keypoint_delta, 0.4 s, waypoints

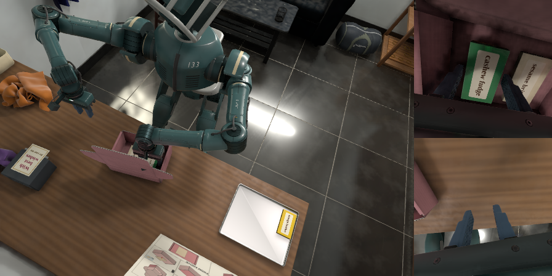R -393 832 553, -1 100 1, -95 -1 31, 34. L -132 944 409, -1 100 -1, -97 0 23, 65. Base. Camera 974, 10 87 49, 99 -11 0

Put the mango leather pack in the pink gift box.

L503450499501499501501499502 B500500500
